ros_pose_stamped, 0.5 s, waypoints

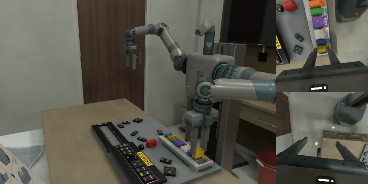R 383 -501 256, 0 0 -100, 0 100 0, 128. L 483 484 80, 0 -1 -100, -100 -5 0, 44. Base. Camera 1017 1087 545, -39 -88 -28, -92 40 1
right_pose: {position: {x: 0.3831, y: -0.5006, z: 0.2556}, orientation: {x: 0.000, y: -1.000, z: -0.001, w: 0.001}}
right_gripper: {position: 0.1280}
left_pose: {position: {x: 0.4831, y: 0.4837, z: 0.0798}, orientation: {x: 0.723, y: -0.691, z: 0.002, w: 0.002}}
left_gripper: {position: 0.0436}
base: {forward: 0.0000, left: 0.0000, turn_left: 0.000}

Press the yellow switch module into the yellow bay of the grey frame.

right_pose: {position: {x: 0.3830, y: -0.5011, z: 0.2554}, orientation: {x: 0.000, y: -1.000, z: -0.001, w: 0.000}}
left_pose: {position: {x: 0.4834, y: 0.4831, z: 0.0738}, orientation: {x: 0.722, y: -0.692, z: 0.001, w: 0.002}}
left_gripper: {position: 0.0307}
base: {forward: 0.0000, left: -0.0007, turn_left: 0.000}
